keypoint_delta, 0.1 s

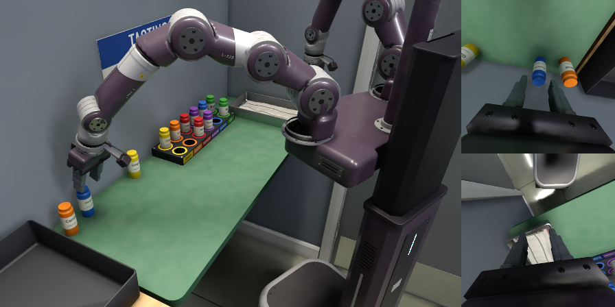R 295 556 1276, 0 100 0, -67 0 -74, 44. L -361 585 772, -30 94 16, -46 0 -89, 44. Base. Camera 706, 1 54 84, 100 -2 0

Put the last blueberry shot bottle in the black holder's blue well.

R500500500 L499502497499499499499500500 B500500500
